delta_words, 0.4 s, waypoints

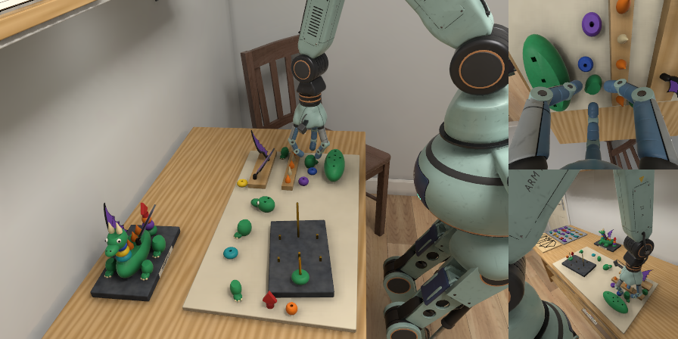R 111 619 1047, 0 100 -1, -65 0 76, 38, tips 0 -27 147, 23 13 147, -23 13 147. Base. Camera 684, -4 54 84, 100 8 0

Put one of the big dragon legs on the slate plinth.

R left 2 down 26 away 1 tipaway 0 open 1t500500500i500501501m500500500 B500500500
